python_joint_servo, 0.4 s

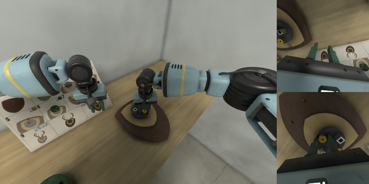R joints 114 14 -102 84 -86 79 -118, 512 -34 926, -1 0 -100, -13 99 0, 32. L joints 118 43 -94 110 95 -89 -100, 463 187 1003, 0 0 -100, -24 97 -1, 34. Torso joints 448. Base. Head 0 42. Camera 173 0 1368, 74 0 -67, 0 -100 0
right.servo_j([1.994, 0.248, -1.784, 1.474, -1.504, 1.379, -2.053])
right.gripper.move(0.032)
left.servo_j([2.066, 0.752, -1.635, 1.914, 1.654, -1.551, -1.743])
left.gripper.move(0.034)
torso.move(0.448)
base.move(0.000, 0.000, 0.000)
head.move(-0.001, 0.733)

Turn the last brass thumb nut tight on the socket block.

right.servo_j([2.003, 0.245, -1.785, 1.484, -1.506, 1.379, -2.777])
left.servo_j([2.072, 0.752, -1.632, 1.916, 1.657, -1.555, -1.741])
torso.move(0.446)
